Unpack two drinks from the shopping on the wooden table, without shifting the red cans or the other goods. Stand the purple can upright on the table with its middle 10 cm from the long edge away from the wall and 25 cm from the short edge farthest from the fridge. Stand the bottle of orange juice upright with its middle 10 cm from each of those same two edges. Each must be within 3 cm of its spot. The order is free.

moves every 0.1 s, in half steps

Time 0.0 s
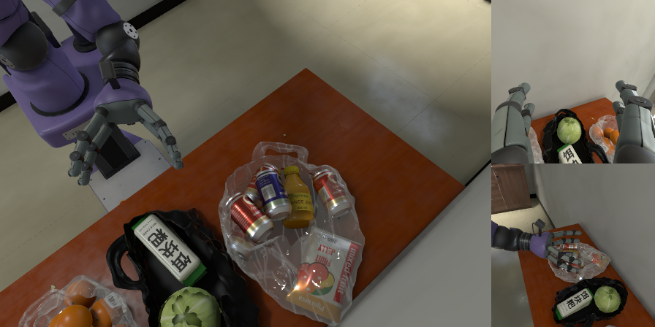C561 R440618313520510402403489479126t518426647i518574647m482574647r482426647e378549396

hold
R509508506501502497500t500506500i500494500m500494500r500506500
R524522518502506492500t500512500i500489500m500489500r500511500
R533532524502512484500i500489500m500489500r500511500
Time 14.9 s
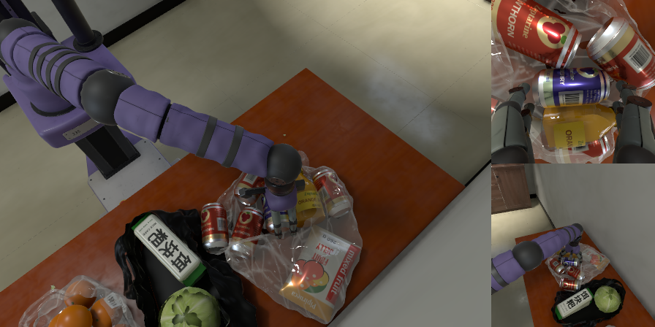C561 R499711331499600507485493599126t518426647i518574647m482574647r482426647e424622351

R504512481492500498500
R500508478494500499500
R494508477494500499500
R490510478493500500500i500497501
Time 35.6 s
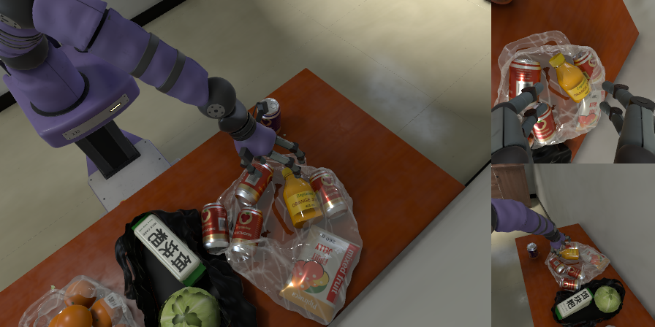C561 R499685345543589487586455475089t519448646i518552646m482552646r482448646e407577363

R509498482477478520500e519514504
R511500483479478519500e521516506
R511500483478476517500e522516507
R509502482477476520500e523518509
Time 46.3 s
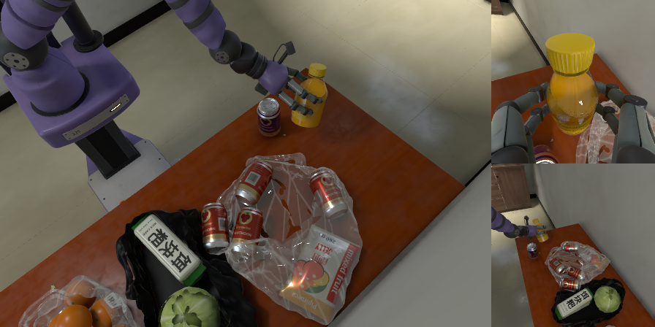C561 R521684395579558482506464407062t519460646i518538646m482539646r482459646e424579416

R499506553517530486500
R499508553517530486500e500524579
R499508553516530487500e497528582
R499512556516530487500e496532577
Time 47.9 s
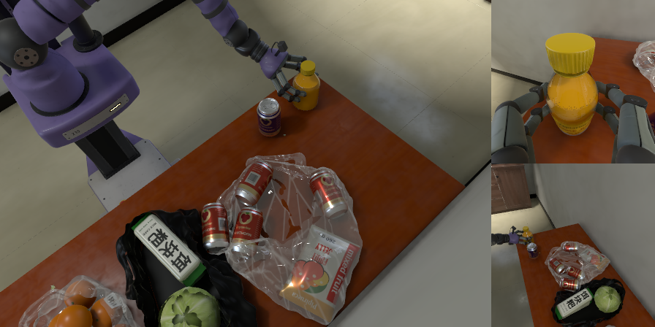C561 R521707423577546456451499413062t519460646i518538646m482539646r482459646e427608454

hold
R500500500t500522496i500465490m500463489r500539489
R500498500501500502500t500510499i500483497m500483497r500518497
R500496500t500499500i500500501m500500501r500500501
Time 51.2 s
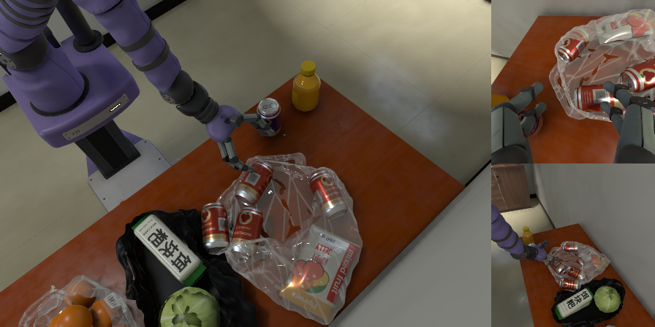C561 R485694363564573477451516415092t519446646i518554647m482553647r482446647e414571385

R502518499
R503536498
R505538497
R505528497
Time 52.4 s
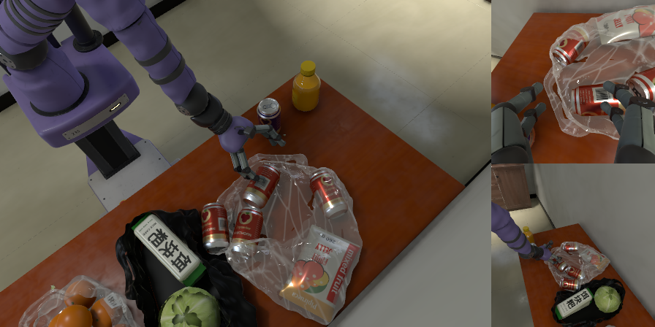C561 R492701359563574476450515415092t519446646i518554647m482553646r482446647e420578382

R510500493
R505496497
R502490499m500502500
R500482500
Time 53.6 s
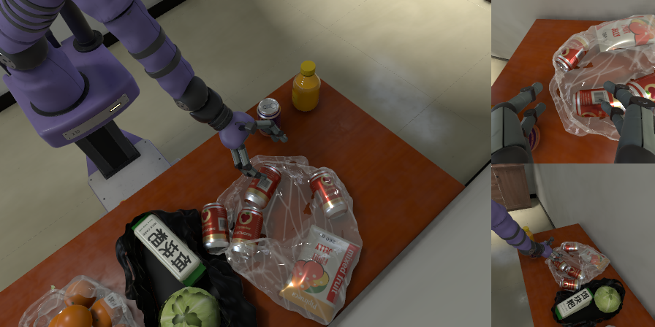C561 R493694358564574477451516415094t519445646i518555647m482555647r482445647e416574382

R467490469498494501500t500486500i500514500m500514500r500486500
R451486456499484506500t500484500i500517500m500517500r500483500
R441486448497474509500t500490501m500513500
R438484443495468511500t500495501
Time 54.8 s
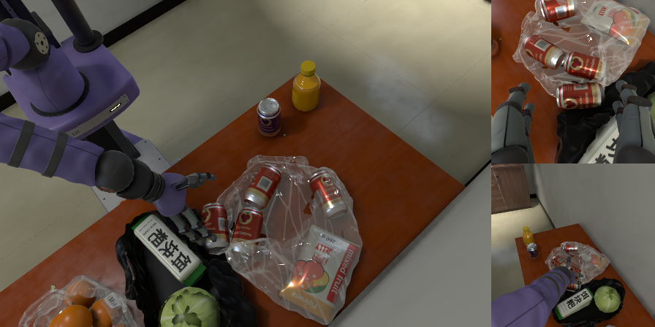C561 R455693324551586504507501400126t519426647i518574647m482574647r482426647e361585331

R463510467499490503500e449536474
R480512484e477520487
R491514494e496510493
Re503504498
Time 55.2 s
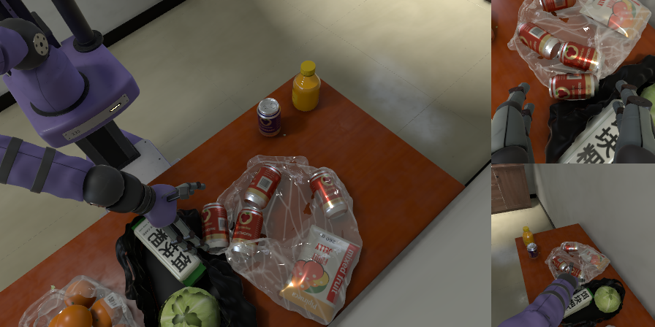C561 R450696319550587506511501401126t519426647i518574647m482574647r482426647e354590327

hold
R500500500
hold
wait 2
R506518501
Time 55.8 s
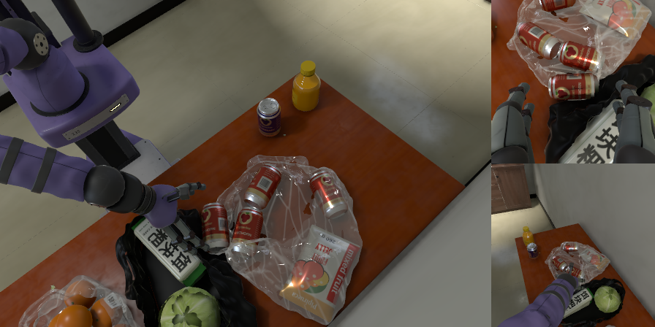C561 R450696319550586506511500401126t519426647i518574647m482574647r482426647e354590327

R513538501
R517550503
R516552502
R514548500
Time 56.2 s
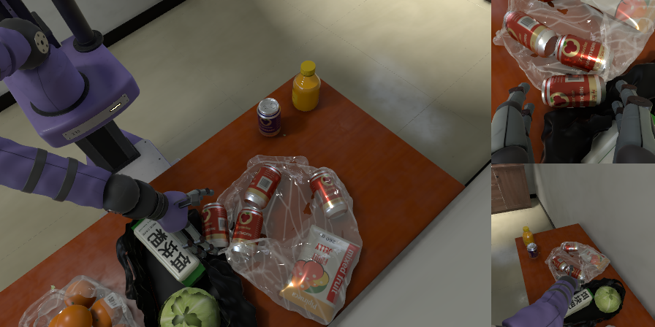C561 R454707320550587506511501401126t519426647i518574647m482573647r482426647e361595325

R510540501
R508528502
R506522501
R506518501m500501499
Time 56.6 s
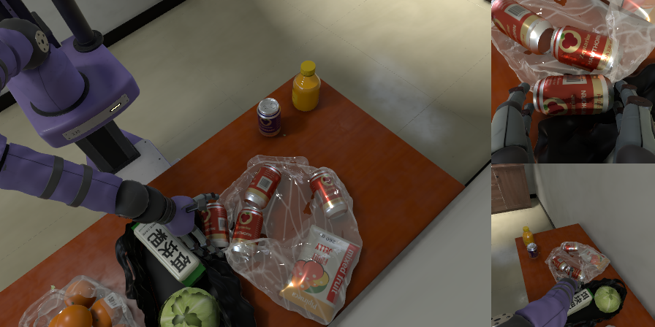C561 R456713320550587506511501401126t519426647i518574647m482573647r482426647e367599324

R504512499
R503506501m500501499
hold
hold
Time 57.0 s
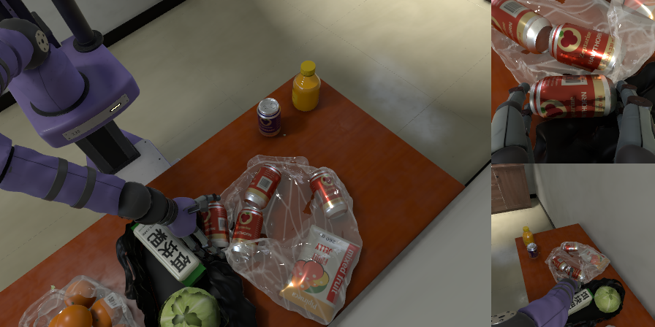C561 R456715320550587506511501401126t519426647i518574647m482574646r482426647e368600324

Rm500500501
hold
hold
Rm500499500
hold
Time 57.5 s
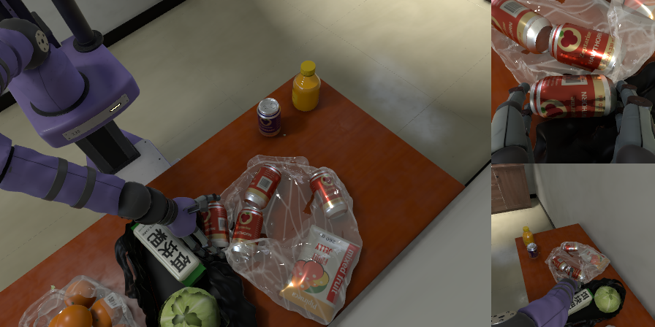C561 R456715320550587506511501401126t519426647i518574647m482574647r482426647e368600324

hold
hold
hold
hold
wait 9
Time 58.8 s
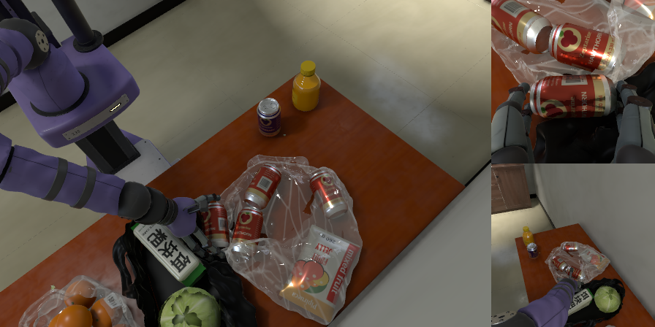C561 R456715320550587506511501401126t519426647i518574647m482574647r482426647e368600324

R499486498t500504500i500496500m500496500r500504500
R501476497t500505500i500495500m500495500r500505500e484492501
R506478498t500505500m500495500e493496500
R511490502t500502501i500497501m500496501r500503501e504496502
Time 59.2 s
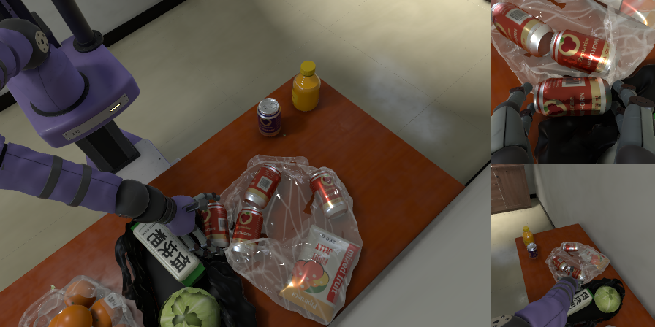C561 R456712320550587506511500401123t519430647i518569647m482569647r482431647e366599324

R511500505t500511503i500484504m500484504r500516504e511500502
R506506506t500501500i500499500m500498500r500501500e510502501
R504508502t500507501i500489502m500488502r500511502e509504499
R501512502t500508501i500485502m500483502r500516502e506506498
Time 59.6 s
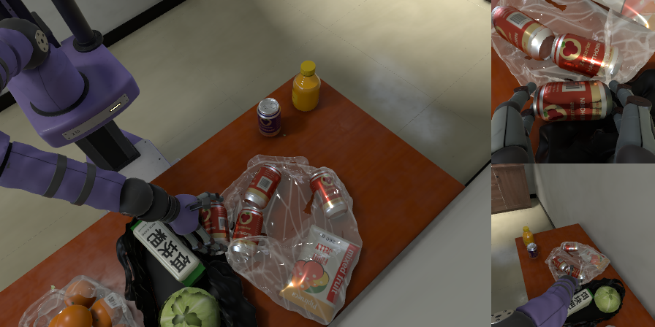C561 R458712320550586506511500401112t519435648i518564649m482564648r482435648e368599324

R500512500t500497499i500505498m500504499r500496498e506508498
R498512501t499494498i500507497m500506498r500495498e504504499
R498514501t499493498i500508497m500507498r500495498e506506498
Ri500504499r500497499e502504499
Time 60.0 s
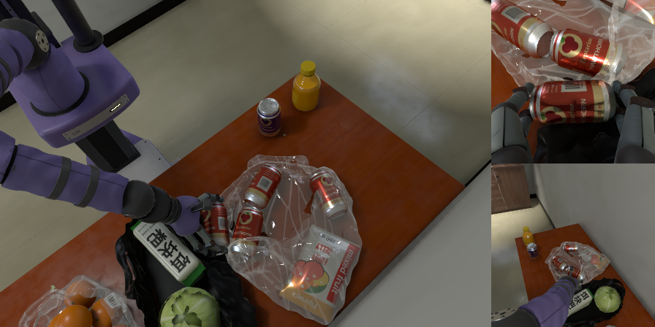C561 R458714321550587506511501401118t519433647i518567647m482567647r482433647e369600324

Rt500499500i500501500m500501500r500499500
Rt500501500i500499500r500501500
hold
Ri500499500m500499500r500501500
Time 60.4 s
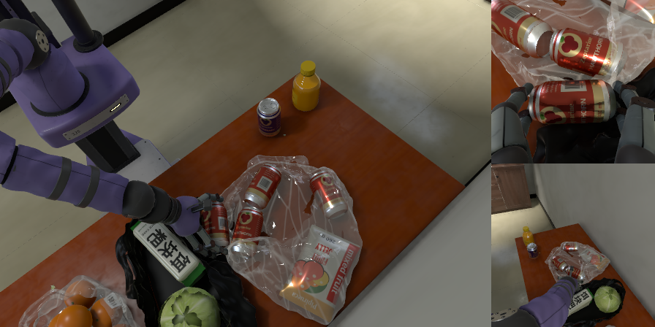C561 R458715320550587506511501401120t518432647i518568646m482568647r482432646e369600324

R500500500
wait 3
R500490500t500498500i500502500m500502500r500498500
R498482501t500497500r500497500
R500478500i500502500m500502500
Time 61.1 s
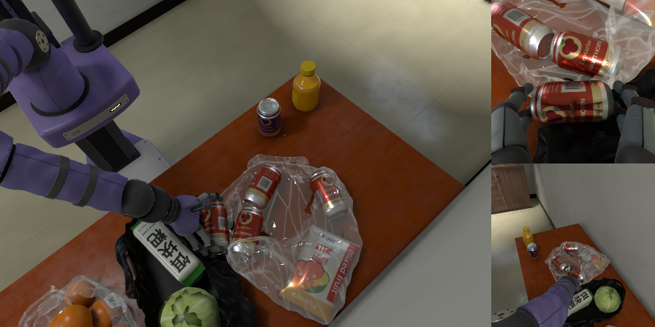C561 R458713320550586506511500401122t518431647i518569646m482569646r482431646e369599324

R503480501t500499500
R506486501
R507490503
R505494504
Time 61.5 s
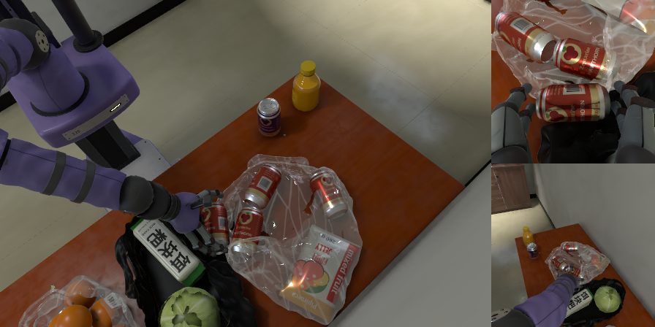C561 R459710321550587506511501401125t518429647i518571646m482570646r482429646e368598325

hold
hold
R500500500
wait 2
Rt500506500i500494500m500494500r500506500
Rt500512500i500488500m500488500r500512500
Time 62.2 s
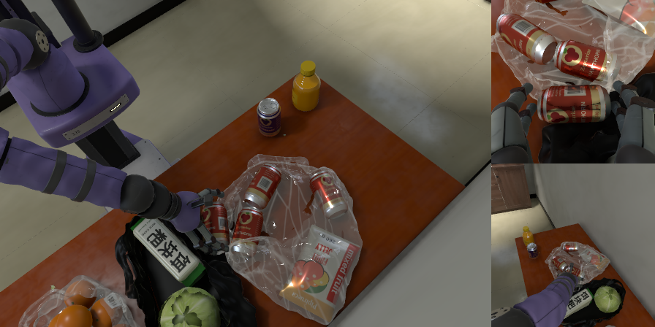C561 R460709321550587506511501401123t518430647i518569646m482569647r482430647e368597325

Rt500506501i500493502m500493502r500507502
Rt500513503i500479504m500479504r500520504
Rt500525501i500461500m500458500r500541500
Rt500535499i500448494m500444495r500555495
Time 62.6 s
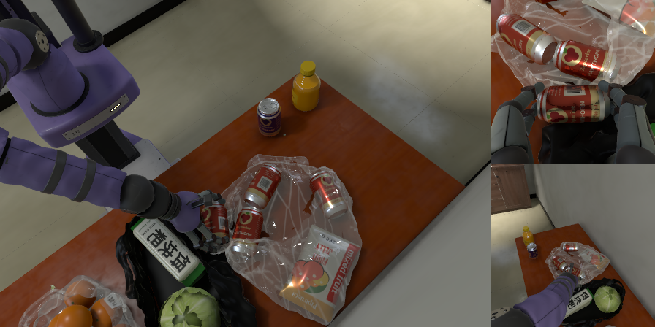C561 R459709321550587506511500401084t518448649i518547650m482563648r482438648e368597325

Rt500528497i500459492m500444494r500555494
Rt500482498i500529499m500495499r500504499
R500498500t500472499i500543502m500494499r500505498
R501496502m500493499
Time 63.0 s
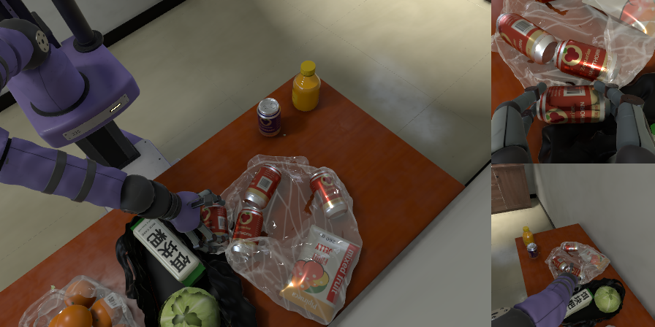C561 R460709321550587506511501401085t518447647i518548649m482564646r482437646e368598325

R499490503m500491499r500508499
R498484504m500490500r500509500
R497482507m500489501r500510501
R497482514m500488502r500511502
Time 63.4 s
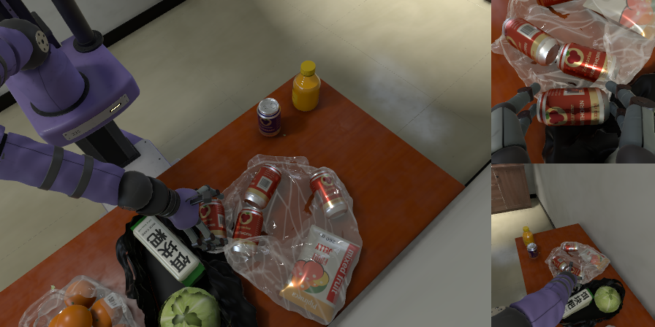C561 R459707322550586506511501401099t518443647i518558647m482563645r482436644e368596326

R496484522r500513502
R493486526m500487502r500514502
R491490530m500486502r500515502
R492492534m500485503r500516503
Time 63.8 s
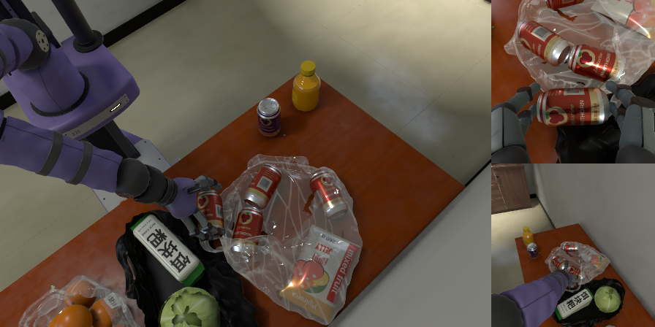C561 R458704328550586506511500401100t518442646i518558647m482563645r482437645e370590329

R494494530m500484503r500517503
R496496522m500482503r500517503
R494498513m500481503r500518503
R497498507m500480502r500519502
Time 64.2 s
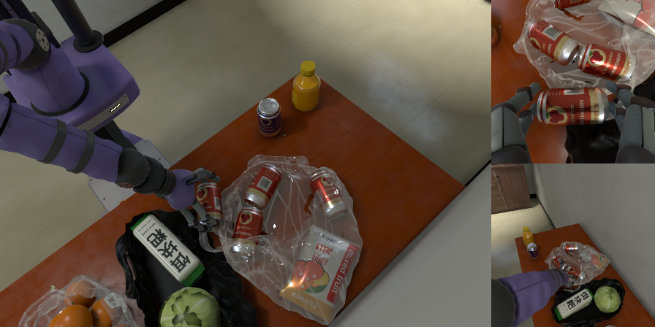C561 R457704333550586506511500401100t518442646i518558647m482563646r482437646e373586333

Rm500480502r500521503
Rm500479502r500522502
Rm500478502r500523502
Rm500477502r500523502
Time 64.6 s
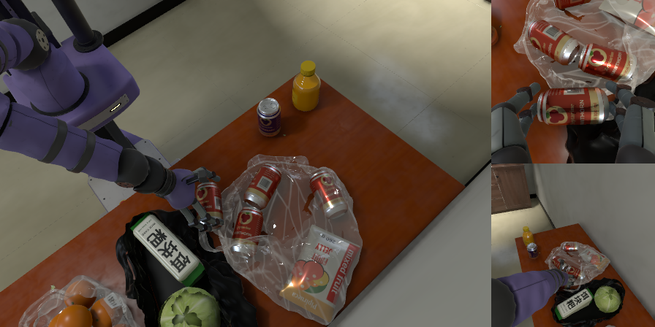C561 R457704333550586506511501401100t518442646i518558647m482563646r482437646e373585333

R498498508m500476502r500524502
R496498529r500525502
R492496549m500475502r500526502
R492496556m500474501r500527501
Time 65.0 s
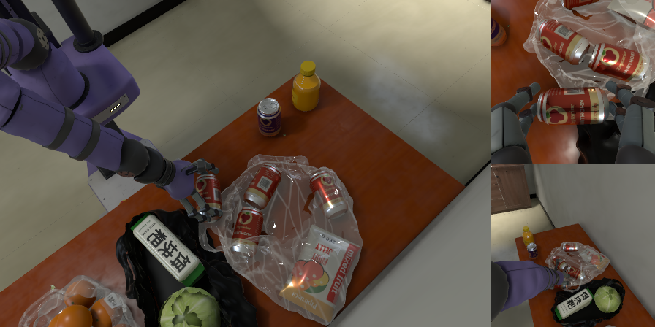C561 R456704340550586506511501401100t518442646i518558647m482563646r482437646e377581338

R490498557m500473501r500528501
R490502554m500472501r500529501e553468554
R492506546m500471501r500529501e549478549
R495512532m500470501r500530501e538492532
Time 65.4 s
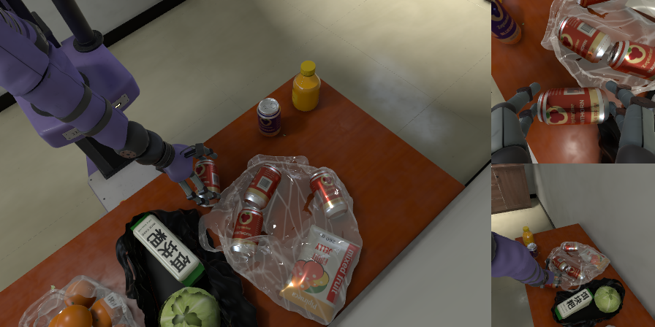C561 R454705350550586506511500401100t518442646i518558647m482563646r482438646e389575349

R495514518m500469501r500531501
R497514509r500532501
R499510506m500468500r500533500
Rm500467500
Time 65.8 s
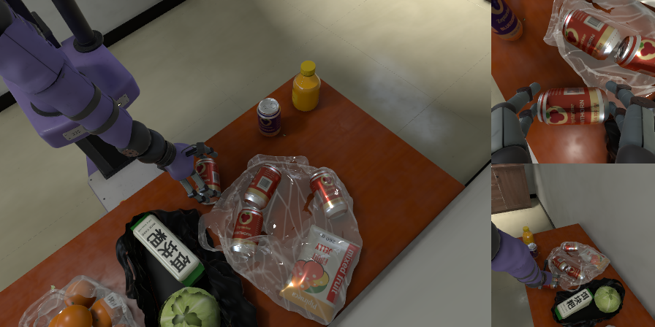C561 R454708353550586506511501401100t518442646i518558647m482562646r482437646e394576351

Rm500466500r500534500
Rm500465500r500535500
Rr500536500
Rt500494500i500506500m500470502r500531502
Rt500488500i500512500m500476505r500525505
Rt500487501i500514500m500481508r500520508
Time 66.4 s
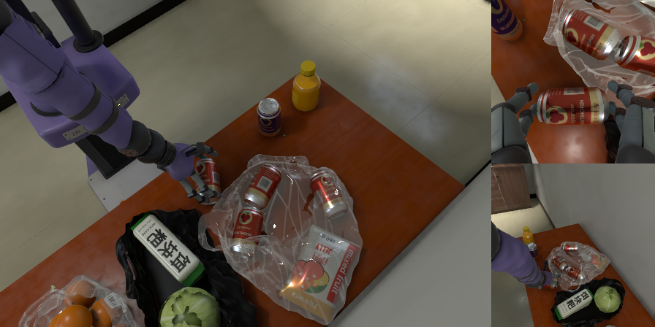C561 R454708353550586506511500401110t518437647i518563647m482563646r482437646e394576351

Rt500490500m500483508r500518508
Rm500484506r500516506
Rm500486505r500515505
Rm500488503r500513503
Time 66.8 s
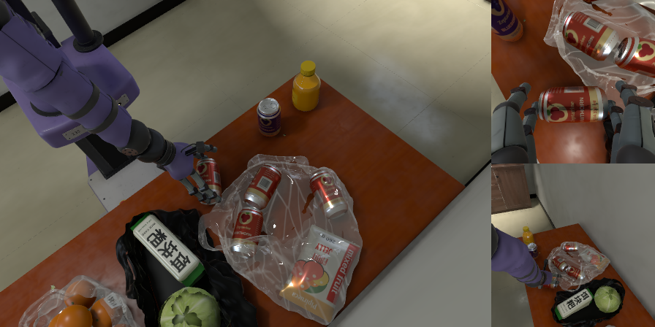C561 R454707353550586506511500401126t518427647i518573647m482564651r482436651e393575351

Rm500490503r500511503
R496510501m500491502r500509502
R487518502501500494500m500493501r500507501
R481524501501500490500m500494501r500505501
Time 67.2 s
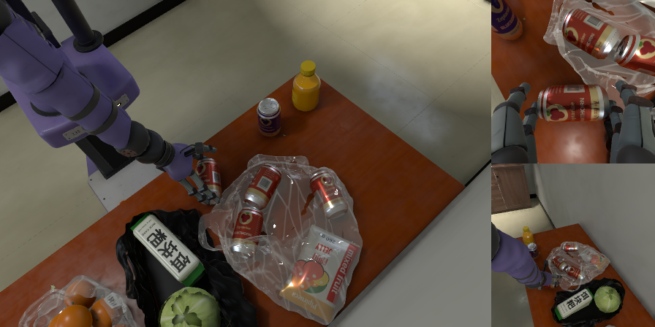C561 R453709353551586506511500401126t518427647i518573647m482565651r482436651e394576351

R483524499501500490500m500496500r500504500
R487520502502500492500m500497500r500502500
R488516501501500494500m500498499r500501499
R492512503m500500499r500499499
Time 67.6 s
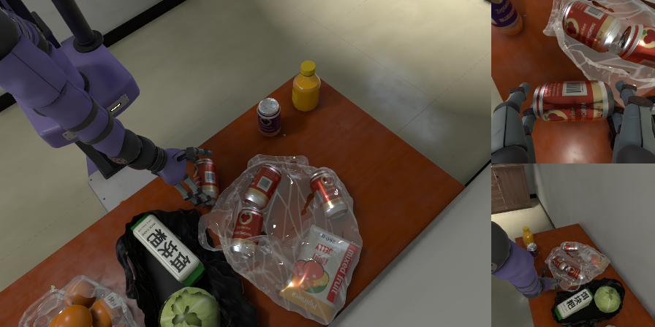C561 R450713353556582506511500401126t518427647i518573647m482566649r482435649e395580348

Rm500501499r500498499
R498502501m500502500r500496499
Rm500503499r500494498
Rm500505499r500494498
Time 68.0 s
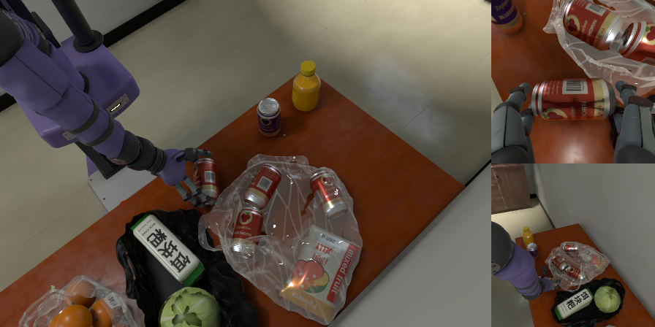C561 R449714353556582506511500401126t518427647i518573647m482567648r482433648e395581347

Rt500499500i500501500m500506499r500494499
Rm500505499r500496499
R500500500501500494500
R497502499503500486500
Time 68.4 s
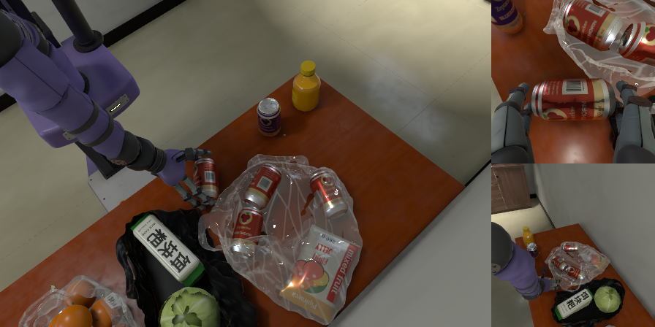C561 R449714353558581507511500401126t518426647i518574647m482574647r482426647e395581347

R493504500503500479500
R494504502501500473500
R494504502503500472500
R494504499502500474500
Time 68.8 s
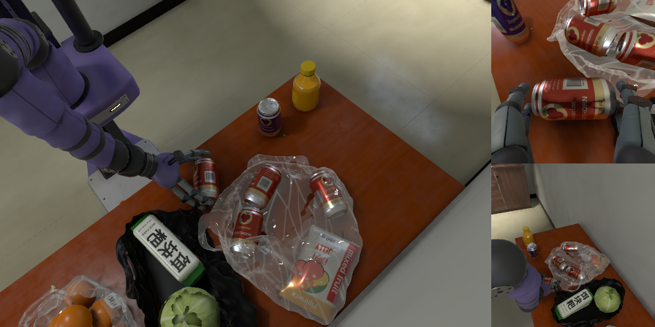C561 R448714353572569508511500401126t518426647i518574647m482574647r482426647e392589338

R496502501502502482500
R498502501502502489500
R498500501501500494500
hold
